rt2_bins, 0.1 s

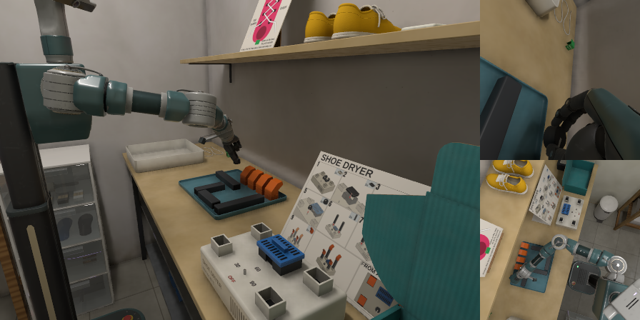R 677 97 106, 40 -14 -91, 35 94 1, 23, tips 16 30 123, 24 67 125, 6 69 125, -10 43 56, -22 42 51. Base. Camera 93 -1032 497, 45 84 -30, 88 -48 -1

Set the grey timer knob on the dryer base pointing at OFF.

0 119 111 129 128 129 120 235 129 127 129 128 128 128 128 129 128 128 128 128 128 128 128 128 128 128
